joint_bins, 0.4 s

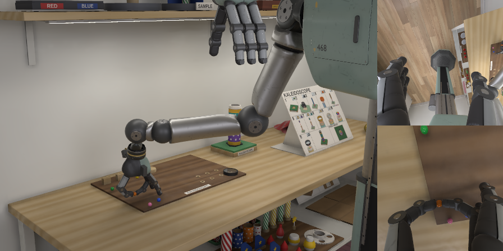R joints 11 13 17 76 3 -86 144, 505 -491 30, 1 -17 -99, -97 -23 3, 8, tips 0 -15 128, 23 83 143, 0 10 130, -23 83 143. L joints 145 20 -119 104 -71 47 -101, 476 100 552, 0 0 -100, 0 -100 0, 126, tips 0 76 145, 23 -74 147, 0 -74 147, -23 -74 147. Torso joints 879. Base. Camera 894 872 634, -38 -89 -25, -92 39 0

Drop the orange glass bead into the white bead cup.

75 133 133 186 142 123 127 0 128 128 128 128 125 129 128 128 128 128 127 128 128 128 128 128 128 128 128 255 128 128 128 128 128 128 128 128 128 128 128 128 128 128 128 128
